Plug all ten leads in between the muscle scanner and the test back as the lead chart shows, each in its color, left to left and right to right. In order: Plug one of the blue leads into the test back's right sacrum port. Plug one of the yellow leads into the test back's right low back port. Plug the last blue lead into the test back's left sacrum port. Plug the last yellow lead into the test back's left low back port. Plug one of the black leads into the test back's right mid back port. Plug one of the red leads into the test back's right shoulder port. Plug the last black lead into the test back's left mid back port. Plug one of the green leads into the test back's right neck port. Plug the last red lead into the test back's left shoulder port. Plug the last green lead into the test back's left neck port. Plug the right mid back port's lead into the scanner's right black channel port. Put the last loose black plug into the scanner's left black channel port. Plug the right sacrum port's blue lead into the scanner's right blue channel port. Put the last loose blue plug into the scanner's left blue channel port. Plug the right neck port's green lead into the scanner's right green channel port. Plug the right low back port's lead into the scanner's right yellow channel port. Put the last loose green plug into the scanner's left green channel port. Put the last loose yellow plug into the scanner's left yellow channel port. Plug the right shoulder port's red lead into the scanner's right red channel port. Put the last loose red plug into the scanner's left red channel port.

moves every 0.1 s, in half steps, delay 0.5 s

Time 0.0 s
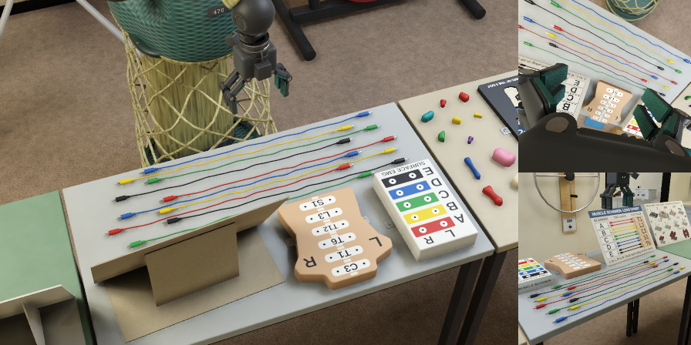C548 R487790565500600501590500544112e416658629

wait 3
Re504492494
R500502500e510486491
Re511482490
Re511482488
Re513478487
Re515476487
Re516474484
Re517474482
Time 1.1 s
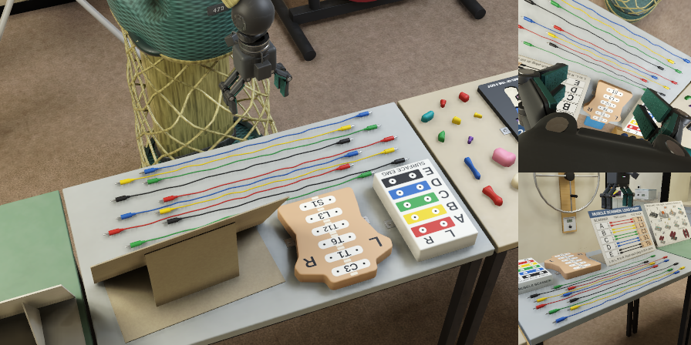C548 R487790565500600501590500544112e417656627

Re519472481
Re521472481
Re521472481
Re521474481
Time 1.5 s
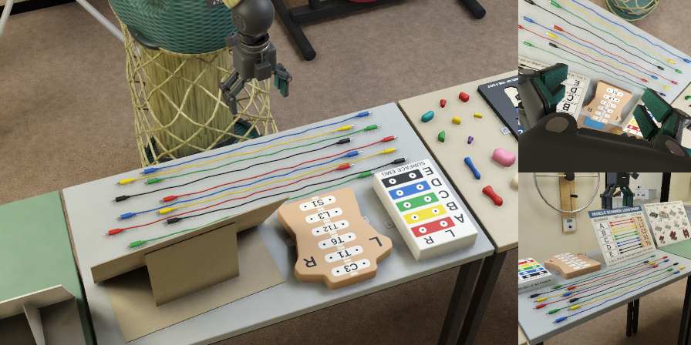C548 R487790565500600501590500544112e420651624

R500500500e521474481
Re521474481
Re521476481
Re521476481
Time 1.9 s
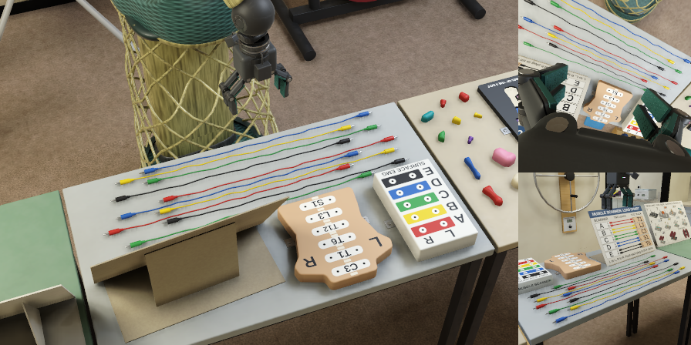C548 R487790565500600501590500544112e425645620

R500498500e520478483
Re516482484
Re515484487
Re513486489
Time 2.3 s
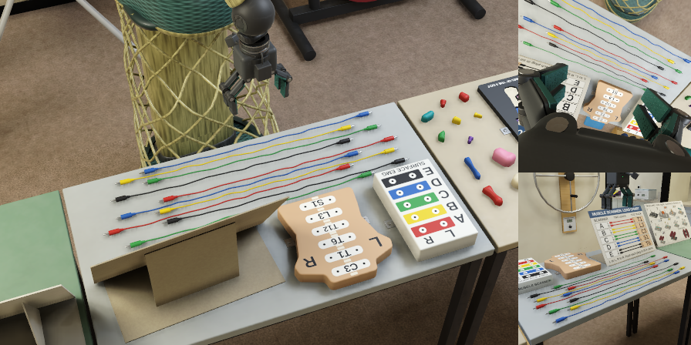C548 R487790565500600501590500544112e429639615

R502498499e510490493
Re506492494
hold
hold
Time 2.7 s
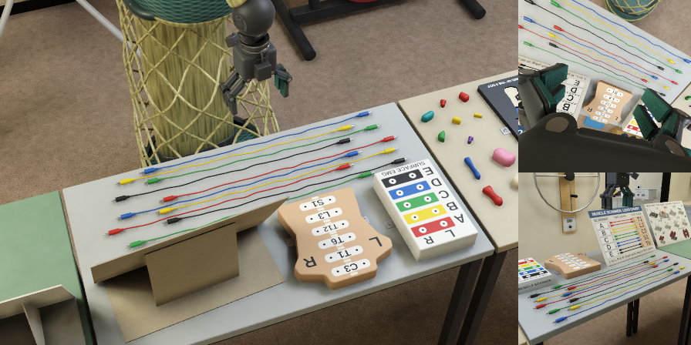C548 R487790565500600501590500544112e433635611

hold
hold
R501498502 B500500502
B500500509
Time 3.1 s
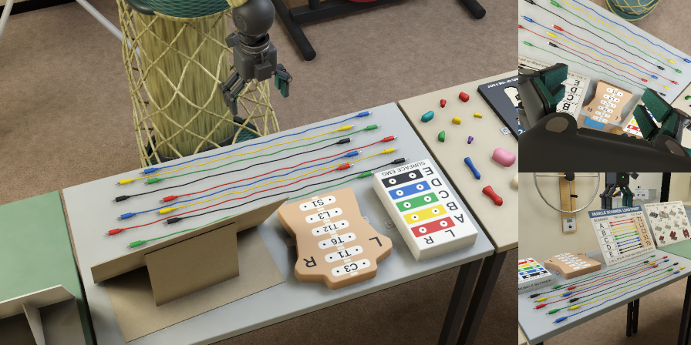C548 R487790565500600501590500544112e435633610

B500500521
B500500535
R504500501 B500500547
R505500503 B500500557
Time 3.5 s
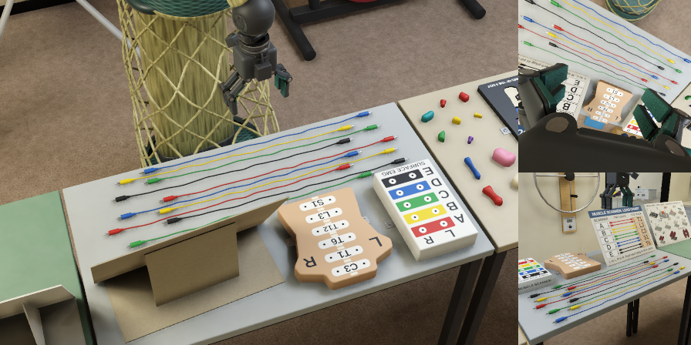C548 R488790565500600501590500544112e435633610

B500500565
B500500570
R503498501 B500500573
B500500574
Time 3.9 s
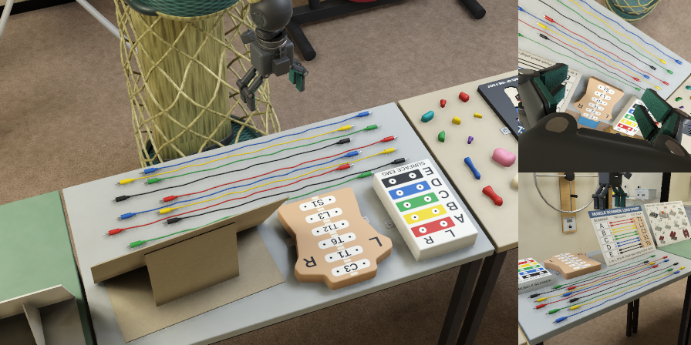C548 R502790570500600501585499553112e445633610

B500500571
B500500566
B500500559
R497500499 B500500549
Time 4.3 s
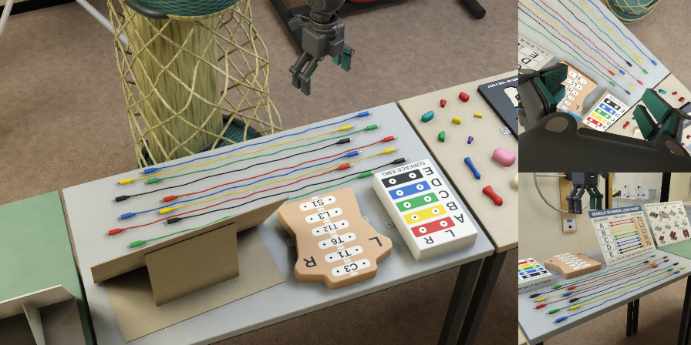C548 R532790587500600501572500569112e468633614

B500500538
B500500525
R497498499 B500500512
R497498497
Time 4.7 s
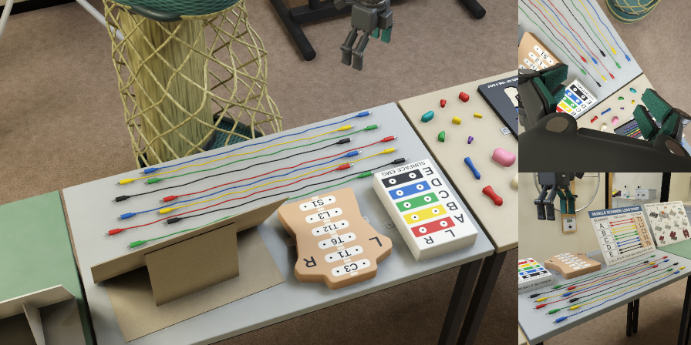C548 R556790609499600500557500582112e488633622

hold
hold
hold
R489512493501508504460
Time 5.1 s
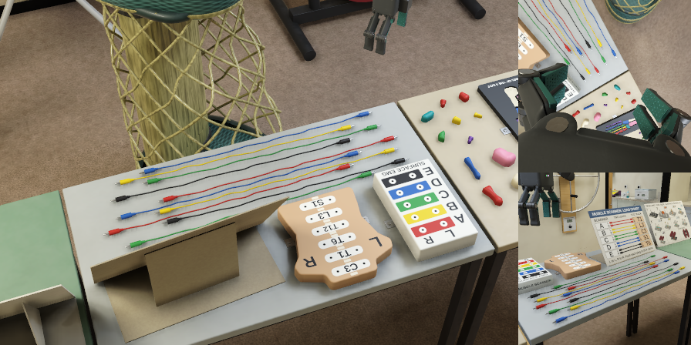C548 R564790619499600500550500587112e495633627

R478526484505520509460
R473532481511532513460
R473532481516542516460
R473534481519550519460
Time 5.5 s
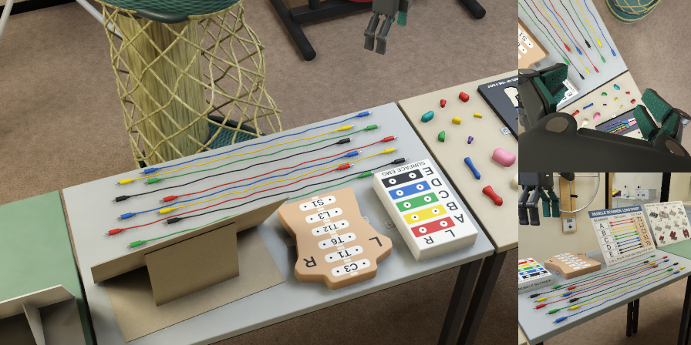C548 R564790618500600501550500587112e495633626

R470534480521554519460
R470536480524554515474
R470536480528554514500
R471536482529554512500
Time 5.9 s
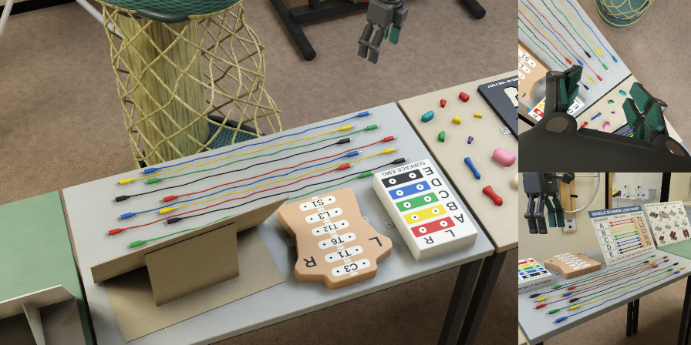C548 R559796615491599509568499573062e498637620

R472536479528554508500
R473536481528554503500
R473534481530554501500
R472534479529554499500
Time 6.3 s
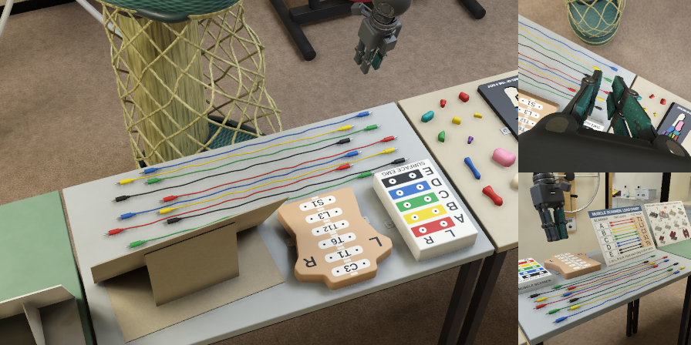C548 R552804610487594532592500539020e498646602

R475536481528554495500
R477536482527554491500e399574390
R475534481528554489500e402574405
R477532480525552488500e398576413
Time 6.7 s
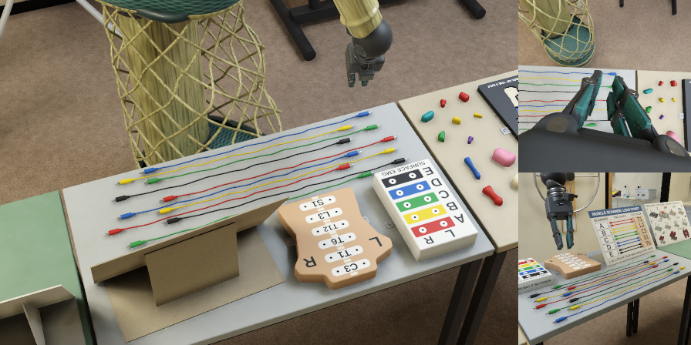C548 R546812606501584554600500498020e487657578

R479532481523550486500e389586416
R482530483520546483500e381596423
R483528487516540484500e380602434
R486524488514536485500e375610444
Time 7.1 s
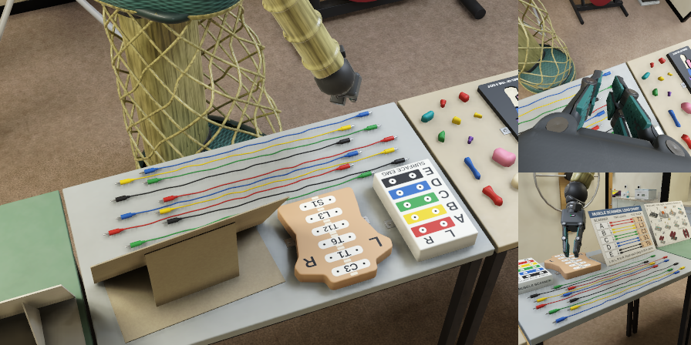C548 R541820601530571564591500458020e467673555

R487524487512536484500e370618454
R488522489510534484500e371620466
R488520489508532485500e386616480
R489524485507532483500e419598490
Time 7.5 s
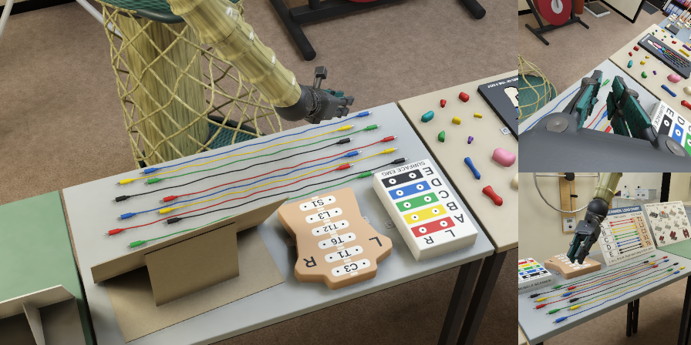C548 R537827597558556559571501429020e443693538

R488538483507534483500e462574493
R492546482504530486500
R500546487501516491500
R507536496
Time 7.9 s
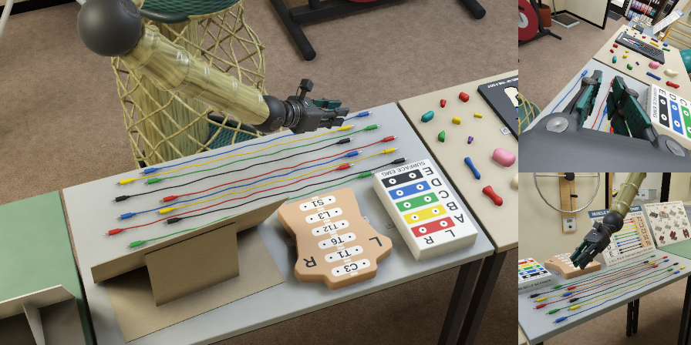C548 R534832594577545545550501413020e417718531

R508518499
hold
R501498504
hold
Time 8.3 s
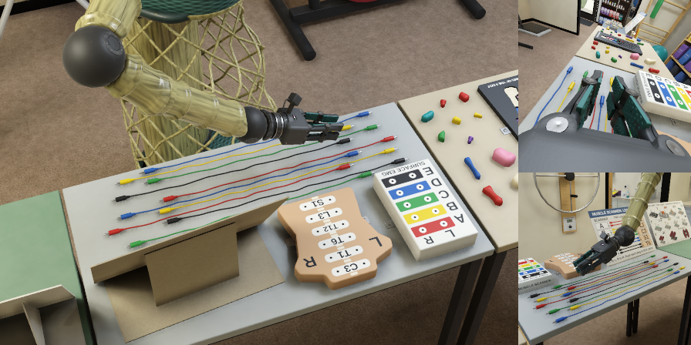C548 R532842591589535530532501405020e414731530

R506502498
R516512484
R527522472
R535534466
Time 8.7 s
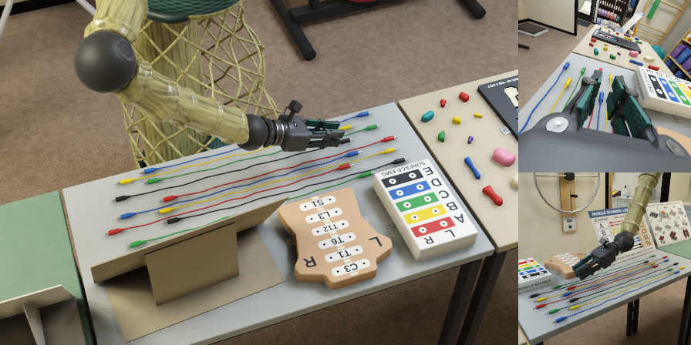C548 R533844590589535530532500405020e417732529

R540538468500498500500
R534536481
R521528493
R511512501
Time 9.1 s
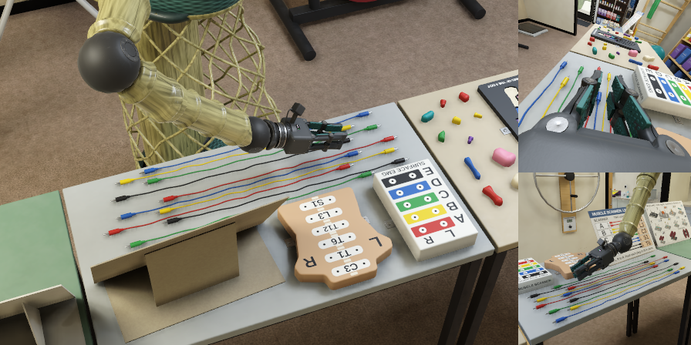C548 R536847587589535530532500405020e422732529

hold
hold
hold
R500500500498500501540
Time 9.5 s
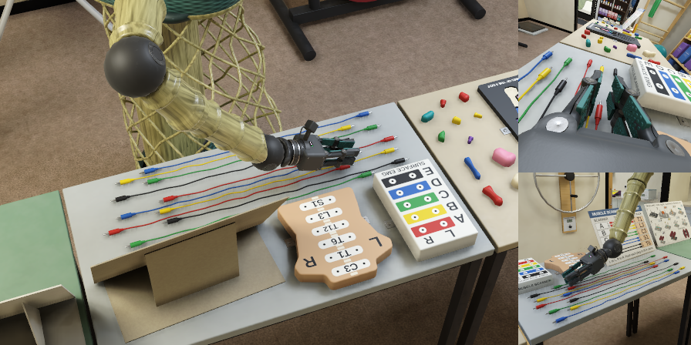C548 R543855582588534532533501406020e433736529

R500500500498500501540
R501500502500500500540
R499500503500500500521
hold
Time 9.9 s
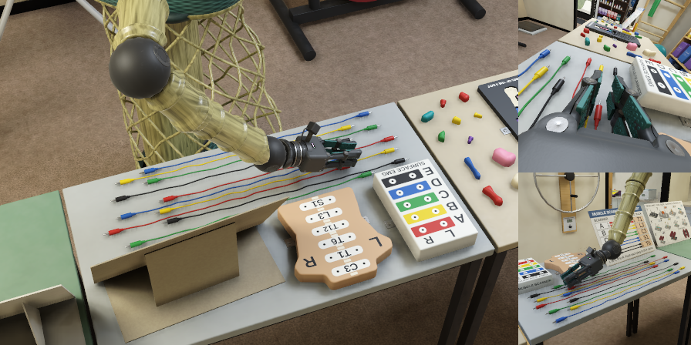C548 R544855583589535531533501406020e433736529

hold
hold
hold
R495494510500500500460
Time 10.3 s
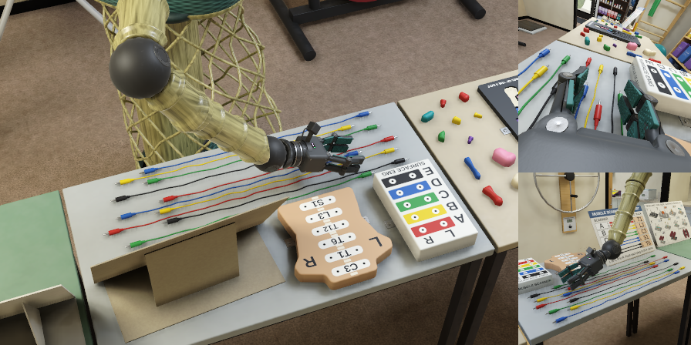C548 R544855583588535531533500406066e433736529

R486490523500500500460
R481490533500502500460
R481494538
R491504532
R502512518
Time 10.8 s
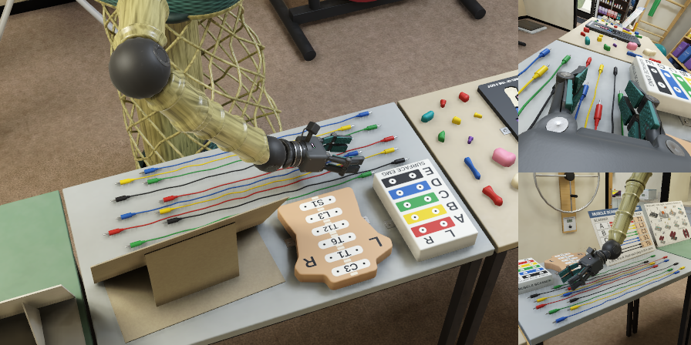C548 R543855583588535531533500406066e433736529

R505510509500500500464
hold
hold
hold
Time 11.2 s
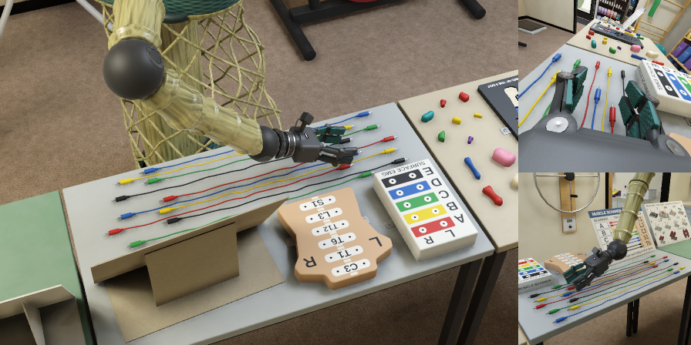C548 R540854590589535530532500405056e431737529

hold
hold
R499500498500500500489
R495500497
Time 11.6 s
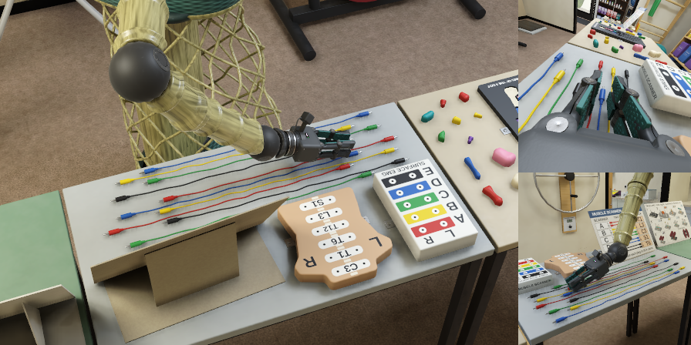C548 R540855591589535530532500405020e433738529

R492502494502498499500
R492504494
R494504494
R496506495
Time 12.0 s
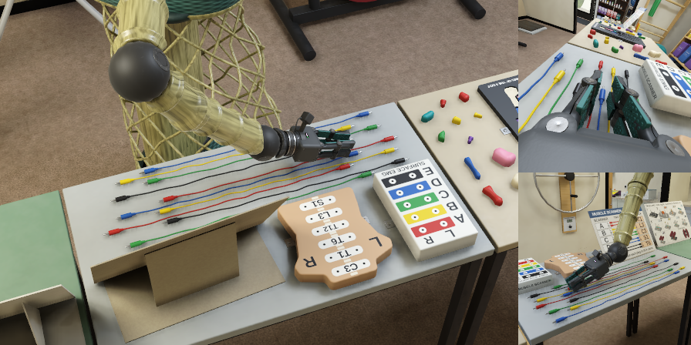C548 R540855591589535530532500405010e433738529

R499510498
R500512500
R501510502500500500524
R503506503
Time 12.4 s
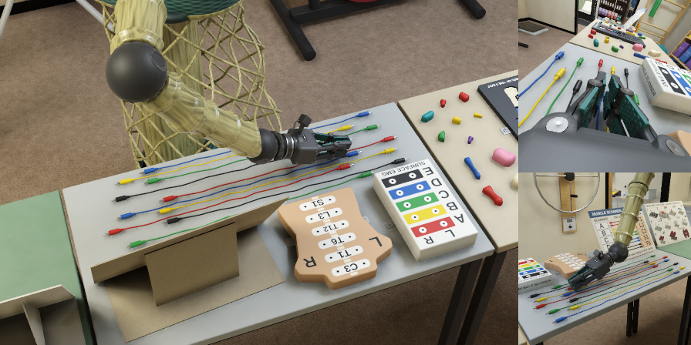C548 R538856590589534531533501406008e431738529

R508502504
R510500505
R512500505
R512498505
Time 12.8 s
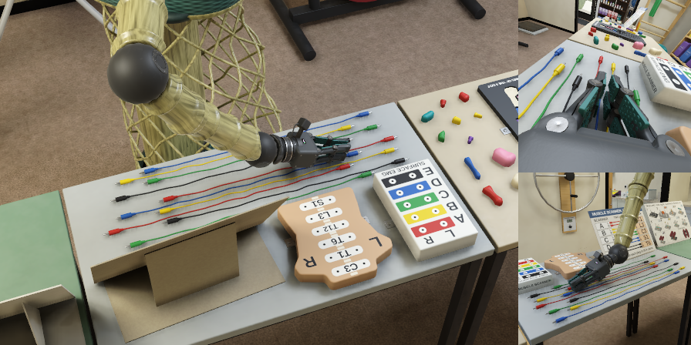C548 R538858589589534531533501406009e432739529

R510498505
R510500505
R512500505
R512498505
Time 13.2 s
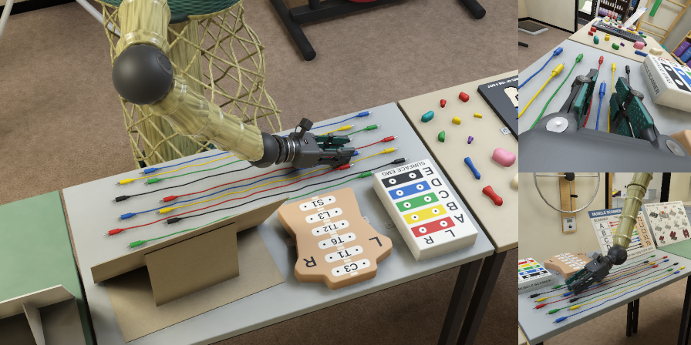C548 R540859590589534531533501406032e435740529

R509500503500500500488
R505504503
R501506502
R500508500
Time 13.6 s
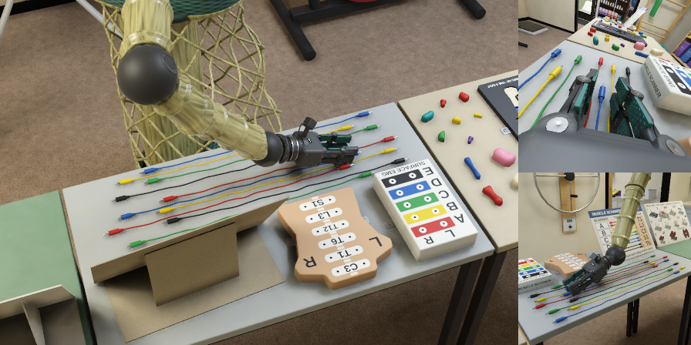C548 R543859591589534531533501406032e437740529

R500510500
R500498500
hold
hold
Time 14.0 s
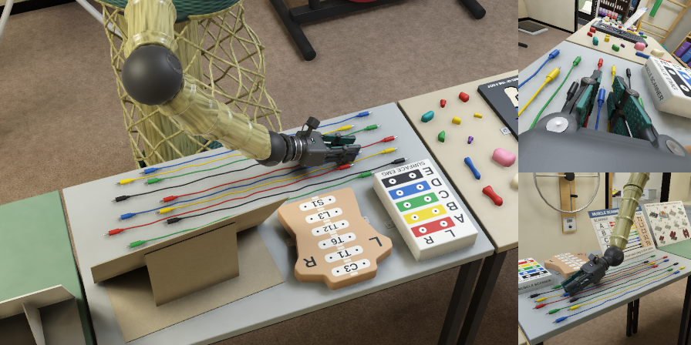C548 R544859592589534531533501406020e439741529

hold
hold
hold
hold
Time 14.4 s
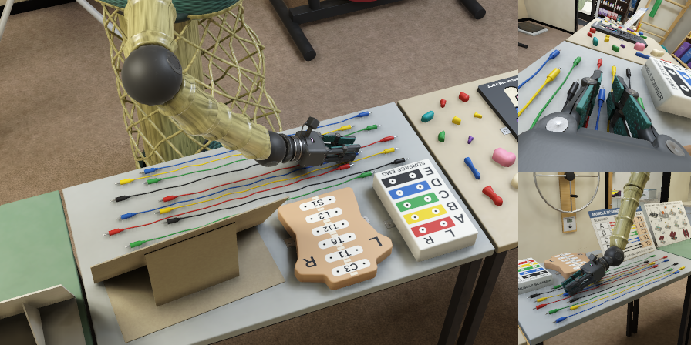C548 R544859591589534531533501406020e438741529

hold
hold
hold
hold
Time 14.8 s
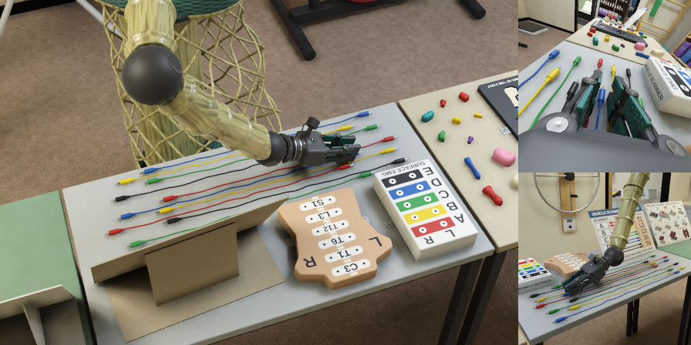C548 R544859591589534531533501406020e438741529

R500500500498500501480
hold
hold
hold
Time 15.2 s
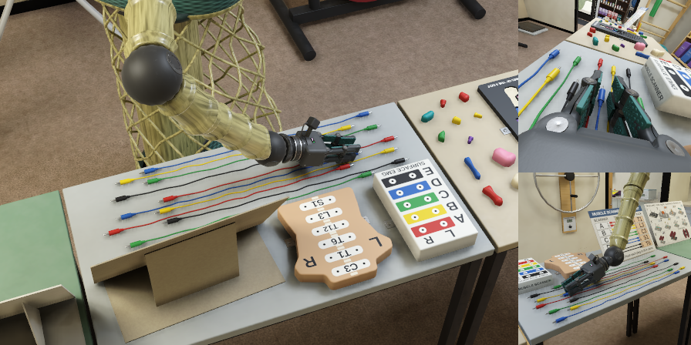C548 R544859591589534531533501406020e438741529

R500494500
R500474500501500502500
R499456496499502504500
R496450493494504514500e449460498
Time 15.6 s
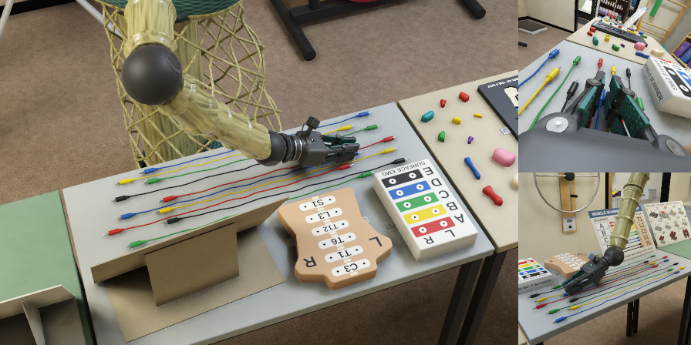C548 R544859591589535531533500406011e438740529

R494452489492504521500
R490454489492504526500
R486464483492506528500
R484472478491506530500
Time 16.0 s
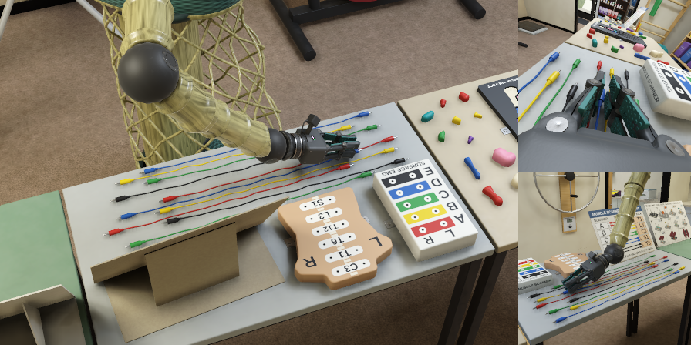C548 R544854591588536530532501405011e435737529

R481474475491506530500
R478476471491508532500
R469482464489510537500
R460488454488510542500e605358571
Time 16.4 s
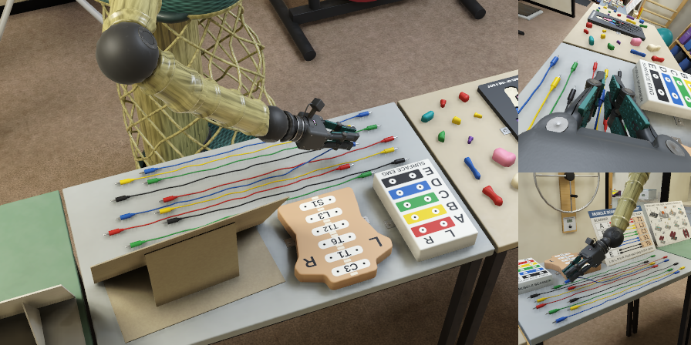C548 R541844588581553525528501404011e430722530

R456492449488510546500e609368583
R453496446488510548500
R452498442489512552500
R450504436489512556500
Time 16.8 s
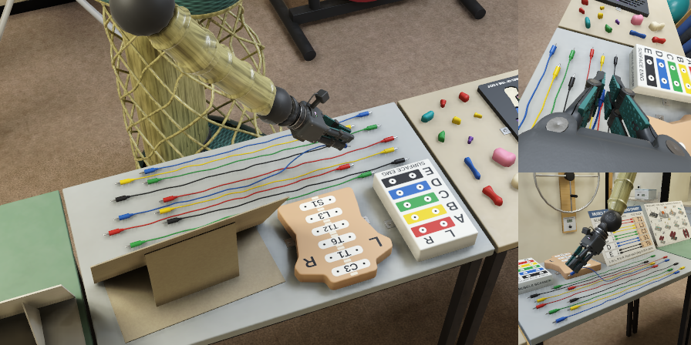C548 R536840581567572517523501403011e444695538

R453506431489512558500
R461508424492514559500e621482583
R474508420492514561500e597512553
R492510416494512561500e571540519
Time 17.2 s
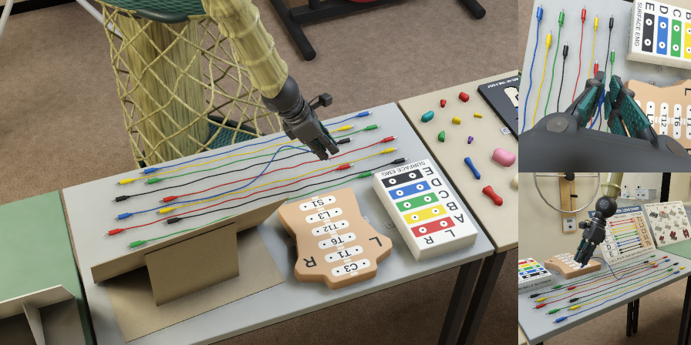C548 R525839570539592507516501401011e465671555

R511510417495510556500e549560490
R529512426496508541500e523568467
R537514433497506524500e504566459
R534514449497502511500e501550470
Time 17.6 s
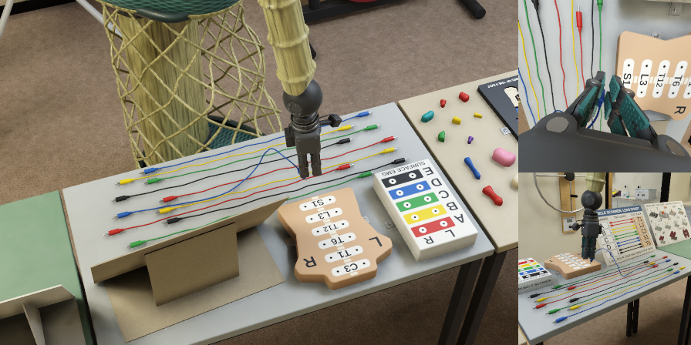C548 R516840554497600501506501400011e488666570

R527510466
R514504485
hold
hold
